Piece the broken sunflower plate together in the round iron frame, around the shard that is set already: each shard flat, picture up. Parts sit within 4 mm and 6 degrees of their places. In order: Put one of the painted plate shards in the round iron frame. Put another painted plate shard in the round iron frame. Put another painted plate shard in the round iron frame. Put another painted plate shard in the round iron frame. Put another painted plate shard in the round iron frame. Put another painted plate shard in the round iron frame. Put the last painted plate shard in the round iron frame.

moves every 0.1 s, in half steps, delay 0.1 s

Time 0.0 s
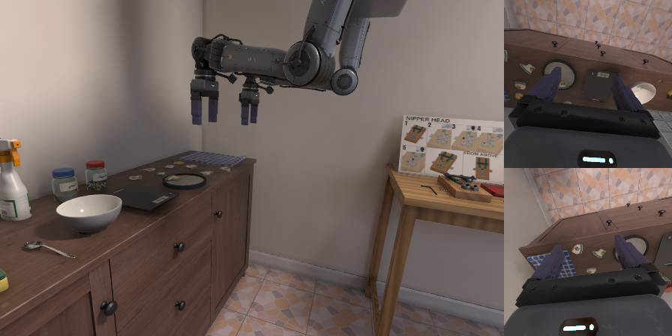C515 R500531543500600500466500406094e588485522 L465525475500600500466500406094e534483418

hold
B500500502
B499499507
B497497515
B496495523
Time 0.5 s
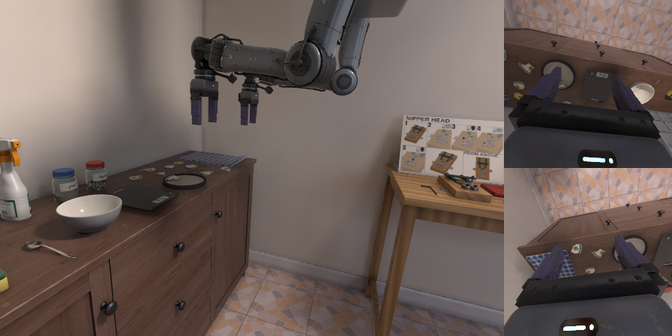C515 R499531542500600500468500405094e588485522 L465525473500600500468500405094e535483417

B496494530
B495493536
B493492543
B492491550
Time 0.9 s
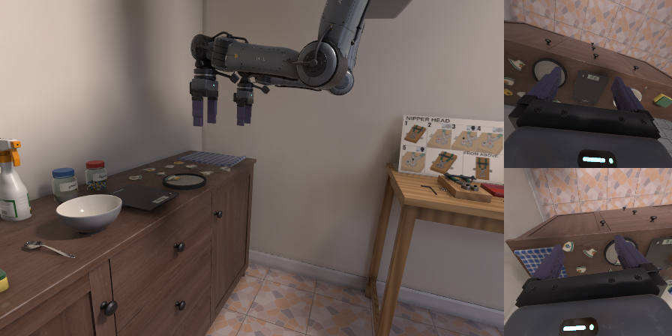C515 R494531536500600500477500403094e585485524 L467525464500600500477500403094e541483415

B492490555
B492489560
B491487565
B490486569
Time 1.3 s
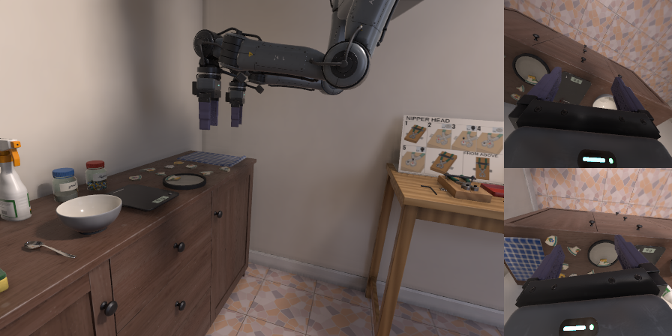C515 R487531523500600500495500400094e578485527 L473525447500600500495500400094e554483412

B489486573
B489486576
B489485578
B489485579
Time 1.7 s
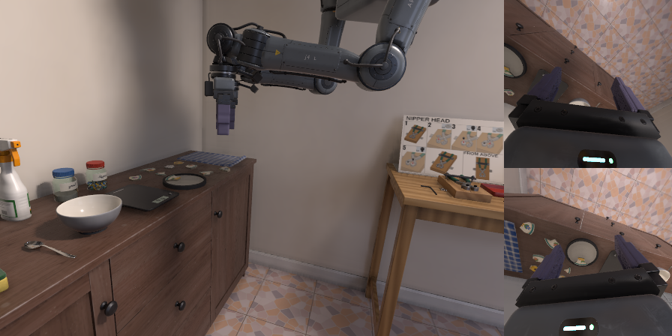C515 R481531504500600500518500402094e569485530 L485525427500600500518500402094e572483413

B488485581
B488484581
B488484580
B489485579
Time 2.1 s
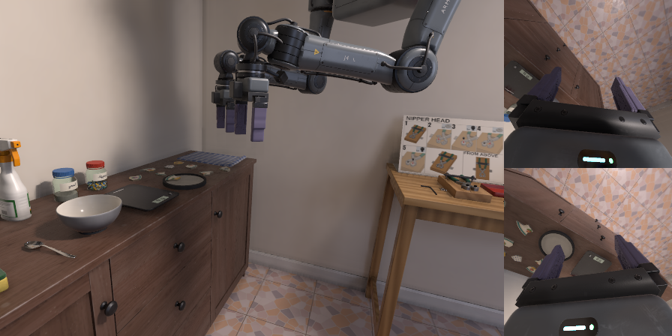C515 R480531484500600500542500409094e559485530 L503525410500600500542500409094e591483417

B489485578
B489485576
B490486572
B490487568
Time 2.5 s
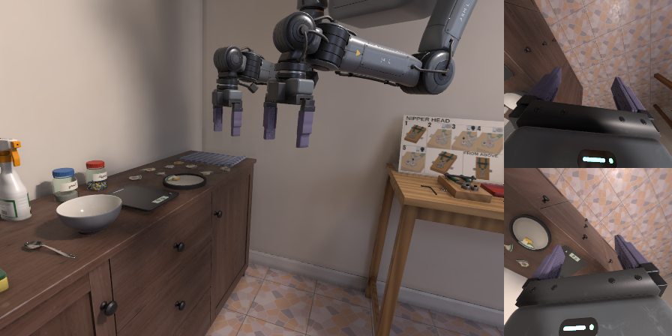C515 R484531464500600500563500422094e549485528 L524525398500600500563500422094e607483426

B491488564
B491489560
B492490554
B493491548
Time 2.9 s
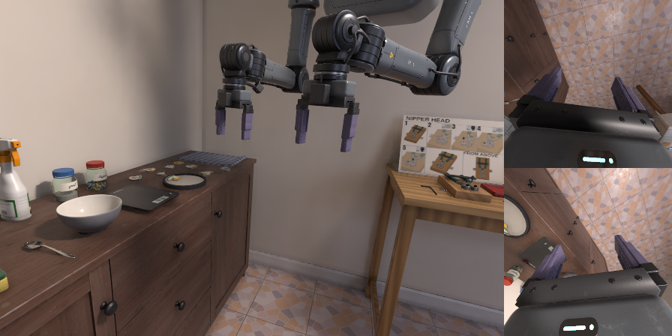C515 R490531449500600500577500436094e541485524 L542525392500600500577500436094e619483436

B494492542
B495493535
B496495528
B497496521
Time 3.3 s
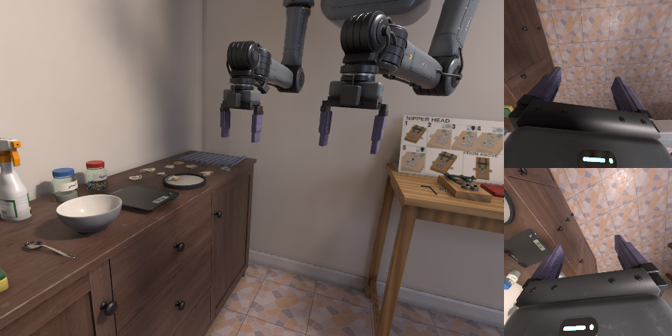C515 R495531440500600500584500446094e537485521 L554525390500600500584500446094e625483444

B498498514
B499499507
hold
hold
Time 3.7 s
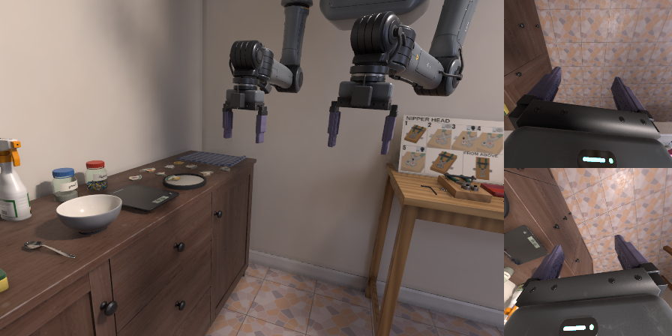C515 R497531438500600500586500449094e535485520 L558525390500600500586500449094e627483447

hold
hold
R487498515500510500500
R468494533500524500500
R444492556500540500500
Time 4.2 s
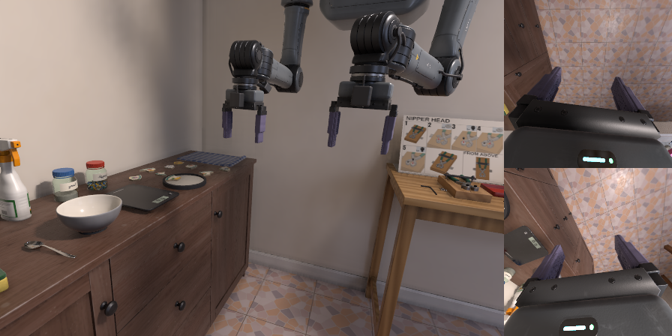C515 R497531438500600500585500448094e536485520 L558525390500600500586500449094e627483447

R423488575500554500500
R412486587500562500500
R407486592500566500500
R405486595500568502500
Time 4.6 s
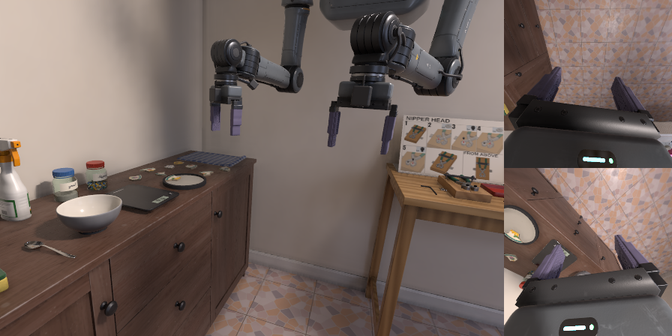C515 R481529455500600499558499418094e536485526 L558525390500600500586500449094e627483447

R403486595502568502500
R403484595502568500500
R403484593500570500500
R403486595500570502500
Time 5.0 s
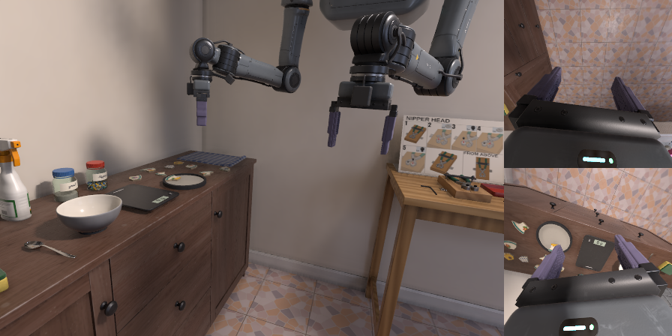C515 R460525477501600499508499400094e533485527 L558525390500600500586500449094e627483447

R403486595502568502500
R403484595502568500500
R403484595500568500500
R403484595500568502500
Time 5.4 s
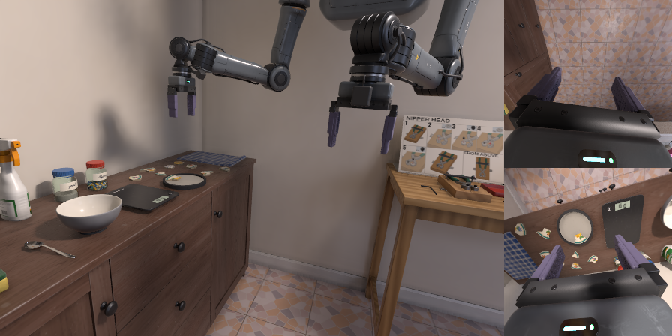C515 R442523496500600500462500407094e521483527 L558525390500600500586500449094e627483447

R405484595502568502500
R407484592502566502500
R411486585500562502500
R423488575500554500500
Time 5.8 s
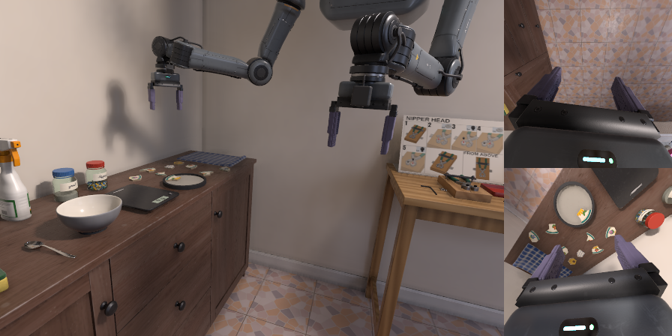C515 R418519520500600500417500444094e504478529 L558525390500600500586500449094e627483447

R437490562502544500500
R454492546502532502500
R471496530500520502500
R485498515500512502500
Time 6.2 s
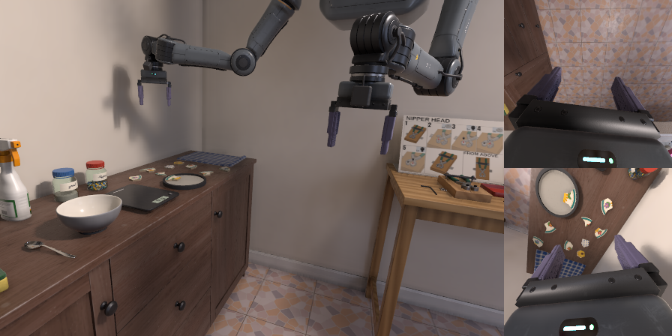C515 R404516534500600500403500477094e491471530 L558525390500600500586500449094e627483447

R493498506
R496500501
hold
R500500500
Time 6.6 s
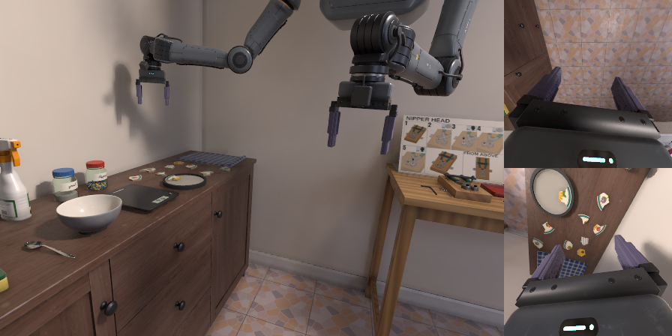C515 R402516537500600500402500482094e489469529 L558525390500600500586500449094e627483447

hold
hold
R500506500e498506500 L500506500e500506500
R500518500e498516500 L500518500e500518500
R500530500e500530500 L500530500e500530500
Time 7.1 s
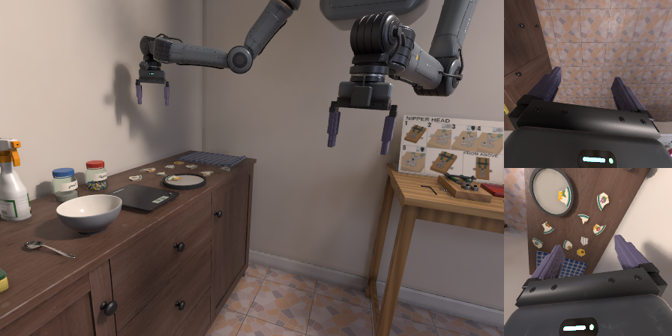C515 R402517537499600500402499482094e489470529 L558526390500600500586500449094e627483447

R500538500e500538500 L500538500e500538500
R500548500e500542498 L500546500e500542500
R500552500e501542496 L500552500e502542502
R502546500e502542498 L500548500e502540502
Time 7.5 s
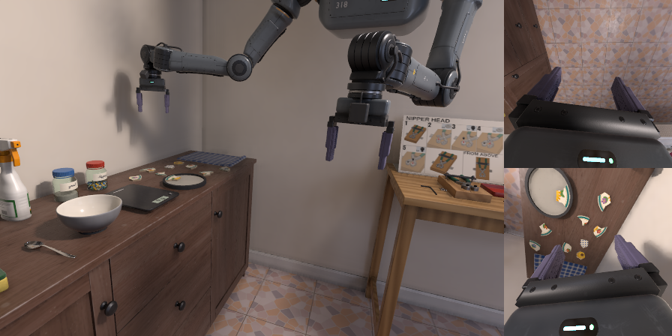C515 R402526537499600500402499482094e488478529 L558534390500600500586500449094e627491447

R500540500e500540500 L500542500e500540500
R498540500e500540500 L500540500e500540500
R500536500e500540502 L500536500e500540500
R502538500e500540502 L500536500e500540500
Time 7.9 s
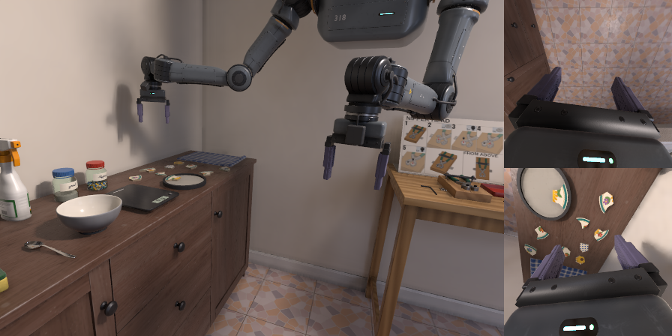C515 R402536537499600500402499482094e489487529 L558545390500600500586500449094e628500447

R500540500e500540500 L500540500e500540500
R498540500e500540500 L500540500e500540502
R500538500e500540500 L500538502e500540500
R500538500e500540500 L500540502e500540500
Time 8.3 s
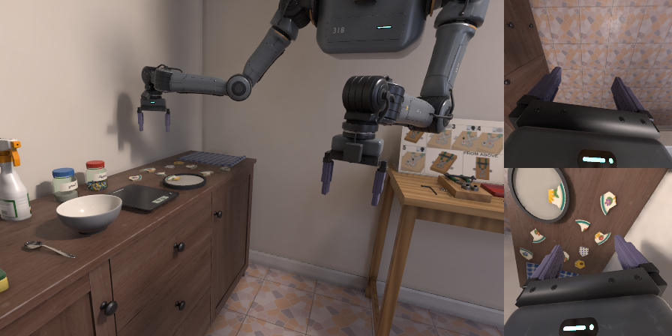C515 R402545537499600500402499482094e489496529 L558553390500600500586500449094e627509447

R500538500e500540500 L500540500e500540500
R500540500e498540500 L500538500e500540500
R500540500e498540500 L500538500e500540500
R500534500e500540502 L500536500e500540500
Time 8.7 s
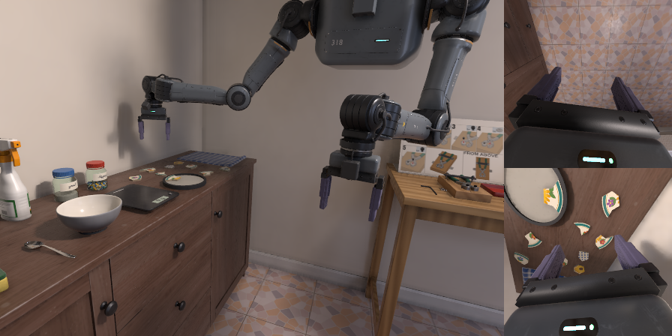C515 R402553537499600500402499482094e489505529 L558562390500600500586500449094e628518447

R500524500e499536506 L500526500e498536498
R500512500e499520504 L500512500e500520498
Re500504500
L500500498
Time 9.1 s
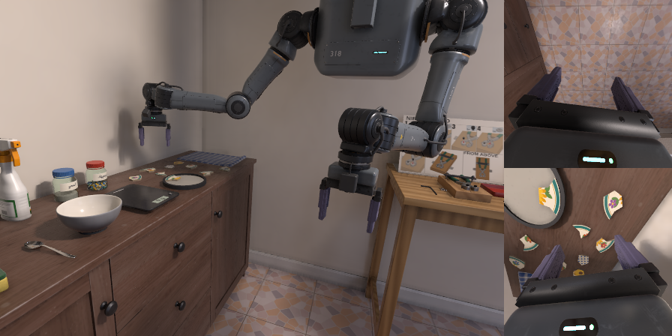C515 R402559537499600500402499482094e488512530 L558568390500600500586500449094e627526447

hold
hold
R498502502500506500468
R487504515500526500500
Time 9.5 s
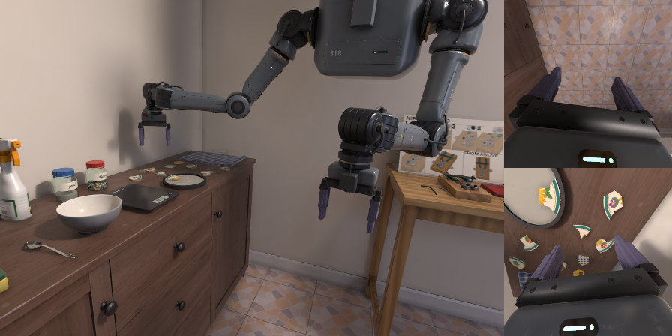C515 R402559537499600500402499482094e488512530 L558568390500600500586500449094e628525447

R472506532500552500500
R457516550500582500500
R449526561500600500500
R454530556500592502500e433432491
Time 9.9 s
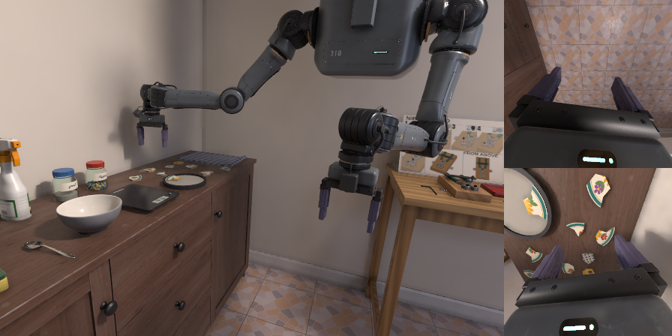C515 R396561543500600500402500521094e481505528 L558568390500600500586500449094e628525447

R464528544502572502500e447436501
R479520527502546502500e464454505
R488508513500522502500e484478503
R495504503
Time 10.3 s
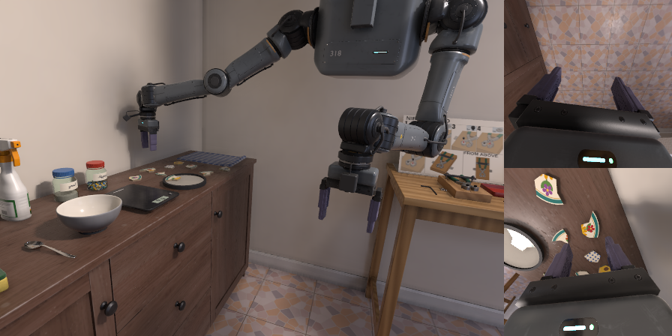C515 R389567553500600500428500570062e468491528 L558568390500600500586500449094e628525447

hold
hold
hold
R500506500 L500504500
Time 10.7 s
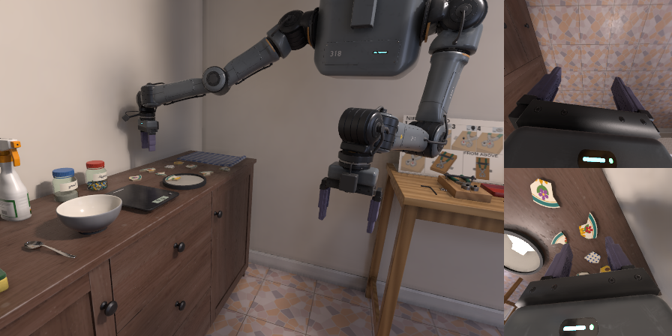C515 R388567553500600500430500572062e467490528 L558568390500600500586500449094e628525447

R500518500e500518500 L500516500e498516502
R500532500e502536500 L500532500e498534500
R502544502e500542500 L500546502e500542500
R500552502e498538500 L500552500e502540500
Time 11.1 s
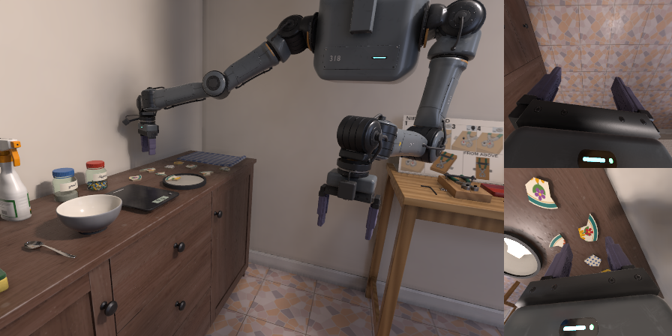C515 R388573553500600500430500572062e467494528 L558573390500600500586500449094e627529447

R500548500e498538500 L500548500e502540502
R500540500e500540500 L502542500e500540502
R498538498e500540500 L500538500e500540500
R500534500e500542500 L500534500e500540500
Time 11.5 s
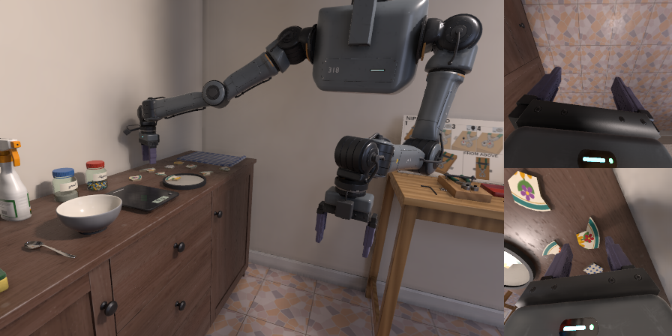C515 R388583554500600500430500572062e467503528 L558584390500600500586500449094e628538447

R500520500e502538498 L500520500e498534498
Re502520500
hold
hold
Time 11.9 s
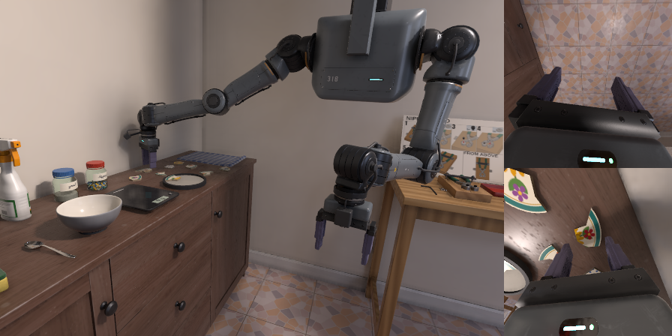C515 R388587554500600500430500572062e467510528 L558587390500600500586500449094e627545447

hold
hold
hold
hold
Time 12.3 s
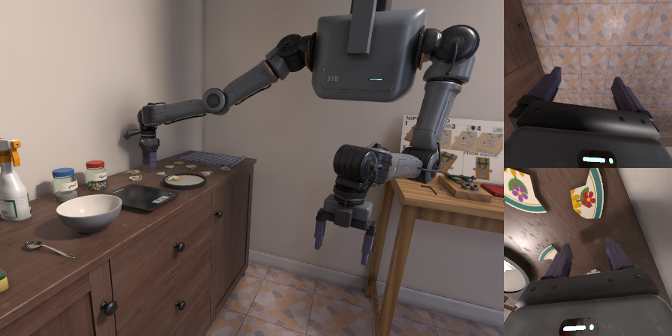C515 R388587554500600500430500572062e467510528 L558587390500600500586500449094e627545447

hold
R495500497
R491502494
R489506494
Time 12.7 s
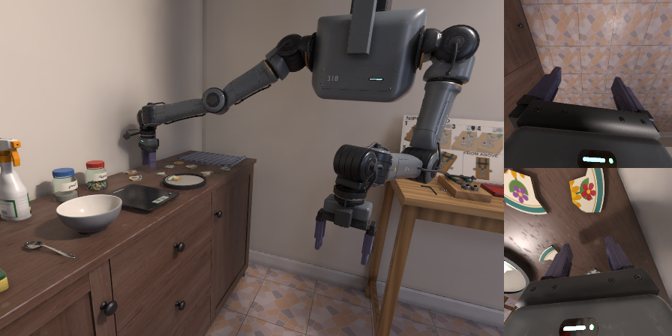C515 R388587553500600500430500572062e467509528 L558587390500600500586500449094e627545447

R488512492
R491518496
R495516497
R498512498
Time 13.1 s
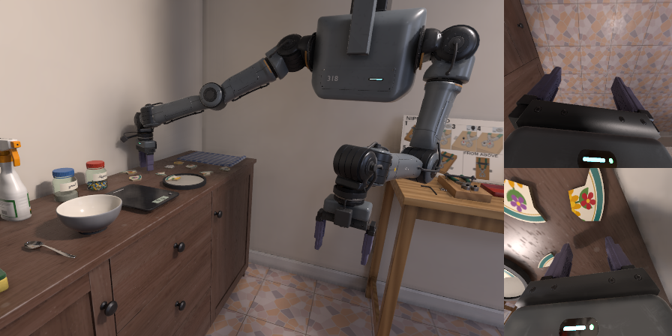C515 R385590552500600500430500572062e465505529 L558587390500600500586500449094e627545447

R498510498
hold
hold
hold
hold
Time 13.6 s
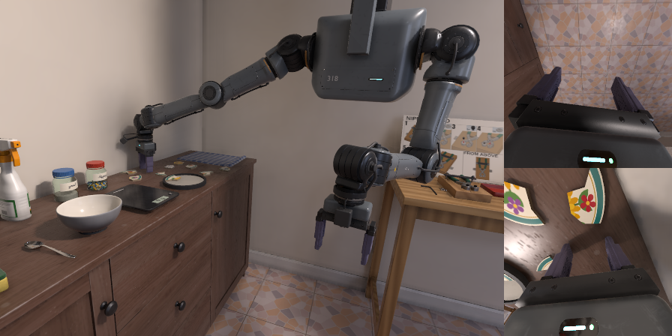C515 R385591552500600500430500572062e464504530 L558587390500600500586500449094e627545447

R500490500500498500500
R500480500500490500500
R497472496500466500500
R496470493502440500500
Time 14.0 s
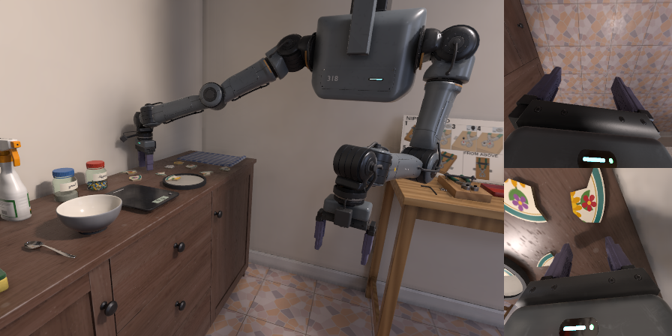C515 R385589552499600500428500569062e464505529 L558587390500600500586500449094e627545447

R494476491502418500500
R492488489500404498500
R490490490500400498500
R490488490500398500500
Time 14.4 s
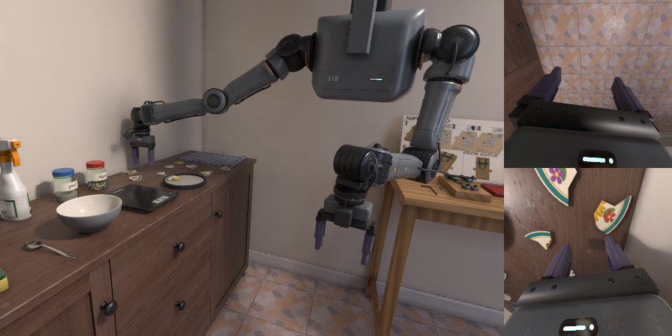C515 R383584549500600500400500507062e467510529 L558587390500600500586500449094e627545447

R490488490500396500500
R492486489500396500500
R490482490498398500500
R490480490498398498500
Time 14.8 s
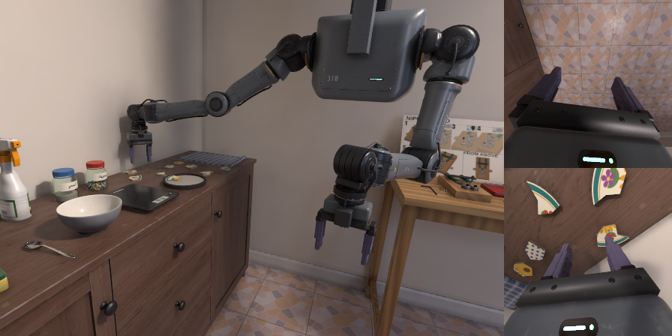C515 R381581547500600500426500433062e469512532 L558587390500600500586500449094e627545447

R490476490500398500500
R490476490500398500500
R492476489500400498500
R492472489500406500500
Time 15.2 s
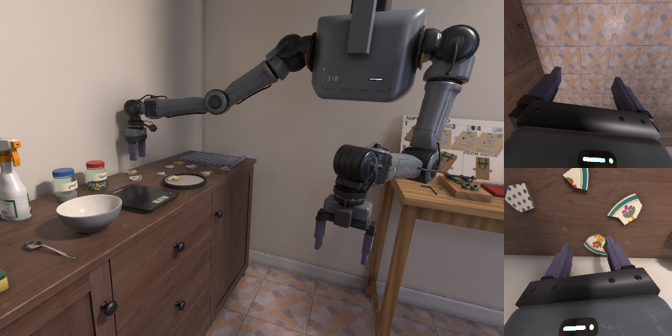C515 R379575545500600500497500400062e468510534 L558587390500600500586500449094e627545447

R492474491498420500500
R494480493498434498500e482468512
R495484495500452500500e486474509
R495488497500468500500e493484506
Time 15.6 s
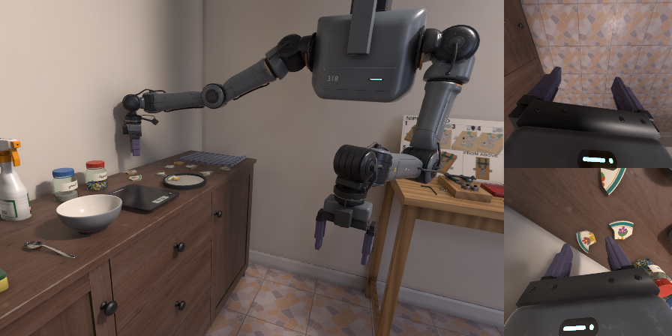C515 R377570543500600500553500415062e465504537 L558587390500600500586500449094e627545447

R500494498500482500500
R500498498500492500500
hold
R500500500
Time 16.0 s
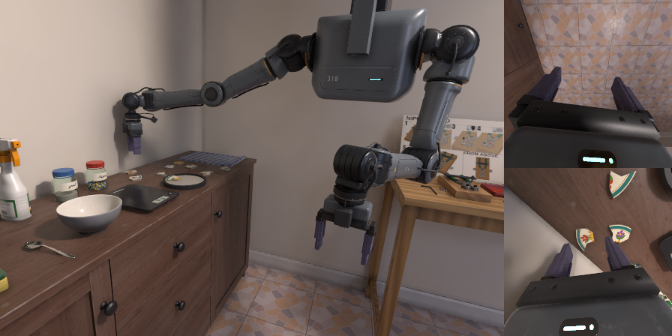C515 R377569543500600500563500422062e464502537 L558587390500600500586500449094e627545447

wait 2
L500502500
R500510500e498506500 L500510500e500510500
R500526500e498524500 L500524500e500526500
R500540500e500538500 L500540500e500538500
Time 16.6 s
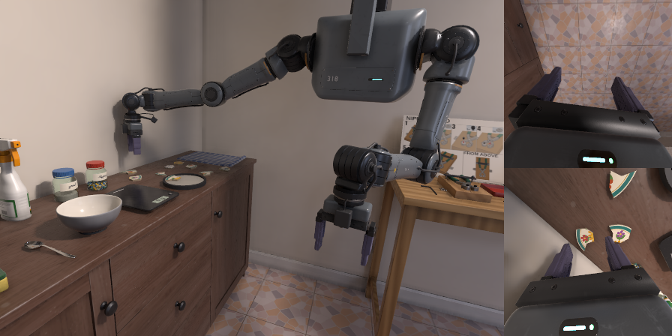C515 R377569543500600500563500422062e464503537 L558588390500600500586500449094e627546447

R500550500e500540500 L502550500e502542500
R500550500e498538500 L500550500e502542502
R500544500e500540500 L500544500e500540502
R500538500e500540500 L500538500e500540500
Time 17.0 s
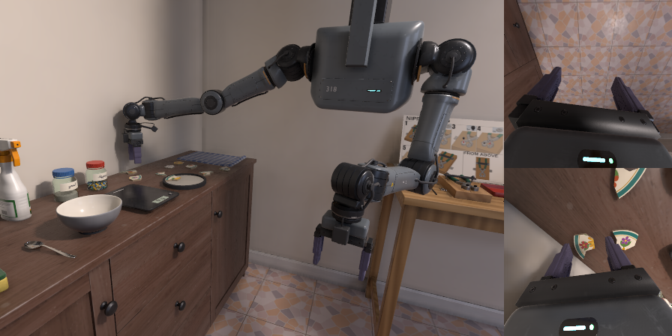C515 R377580543500600500563500422062e464511538 L558599390500600500586500449094e628554447

R500532500e500542500 L500532500e500540500
R500518500e502534498 L500518500e500532500
R500504500e500514498
hold
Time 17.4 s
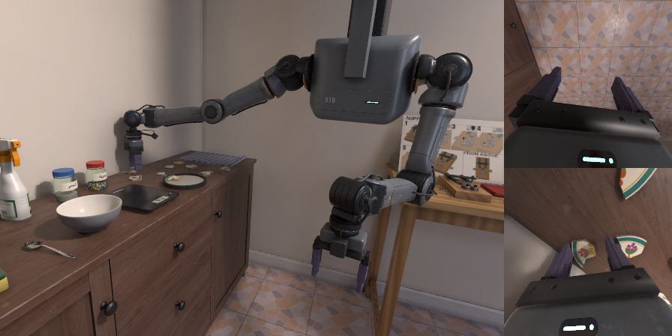C515 R377587543500600500563500422062e464520537 L558605390500600500586500449094e627563447

hold
hold
R500502500498500500500
R493500497493500507500
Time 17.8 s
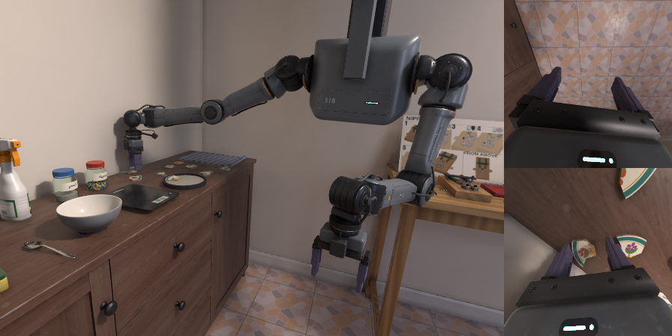C515 R377587543500600500563500422062e464520537 L558605390500600500586500449094e627563447

R485500495489500515500
R481508496484502520500
R475512497482502520500
R479516498487502515500
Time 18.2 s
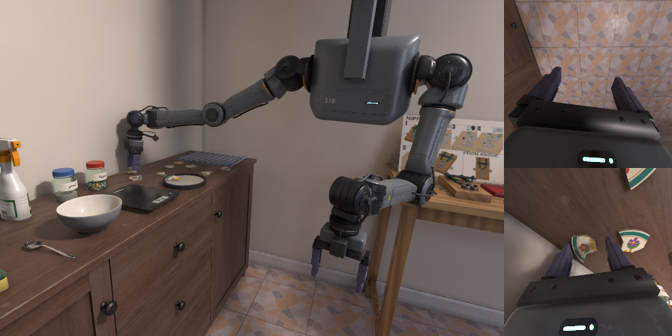C515 R375587542492600494563500422062e466523538 L558605390500600500586500449094e627563447

R488514500494502509500
R496514499
R500510498
hold
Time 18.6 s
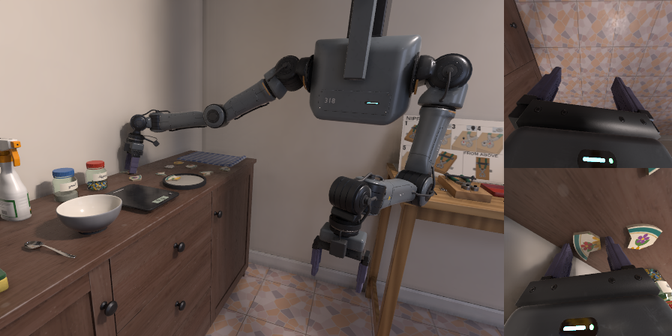C515 R371591542482597486561500421062e467524539 L558605390500600500586500449094e627563447

hold
R500502500500500500474
R500502500
hold
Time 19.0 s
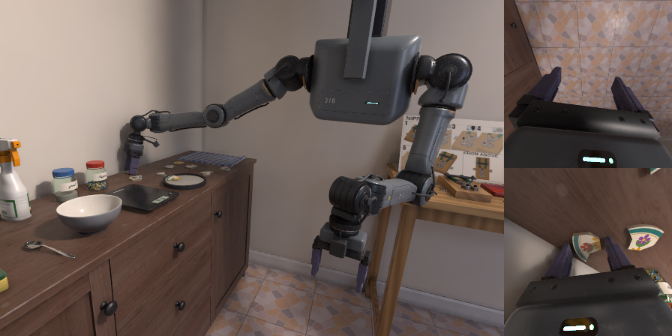C515 R371591542482597486561500421062e467524539 L558605390500600500586500449094e627563447

hold
hold
hold
hold
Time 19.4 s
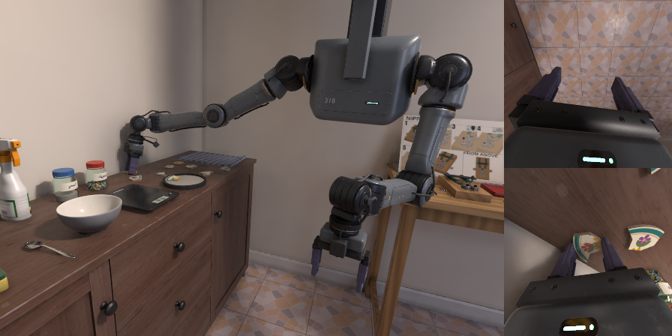C515 R371591542482597486561500421047e467524539 L558605390500600500586500449094e627563447

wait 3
R502500502
R509500502
R517500505
R524500509
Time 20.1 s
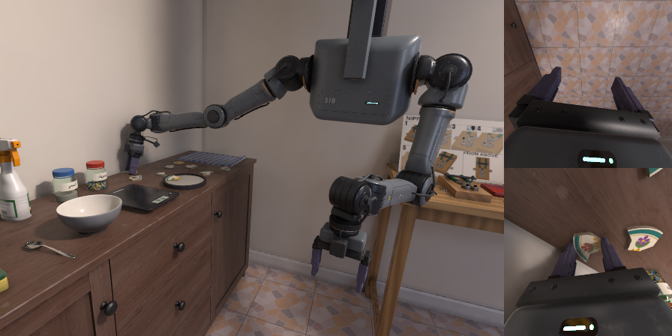C515 R372591542482597486561500421046e468525539 L558605390500600500586500449094e627563447

R529500511
R524500509
R518502507
R509500504
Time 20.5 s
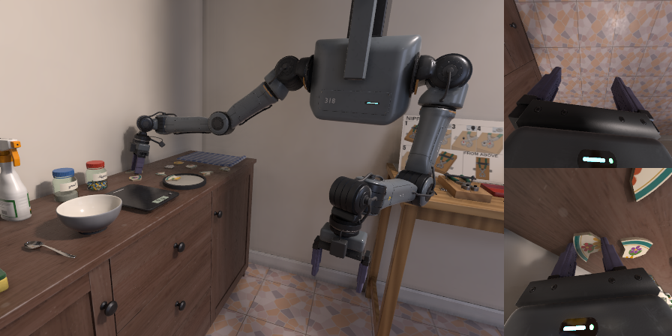C515 R377591544482597486561500421046e472532539 L558605390500600500586500449094e627563447

R502500502
hold
hold
R500500500500498500515
hold
